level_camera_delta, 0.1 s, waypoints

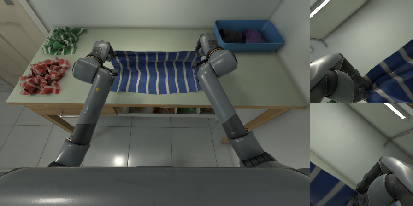R 205 443 544, -3 82 57, -4 -57 82, 0, tips 17 35 123, 23 46 124, 6 47 124, -13 48 121. L -209 469 528, 3 83 55, -5 55 -83, 0, tips 16 -40 124, 24 -53 126, 6 -54 125, -13 -48 121. Base. Head 0 60. Camera 1370, 0 87 50, 100 0 0

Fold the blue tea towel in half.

R501508476504500500500t504527489i499486493m500492496r500500500 L501505484505499499500t505468485i499520491m500510494r500499500 B500500500 E499500
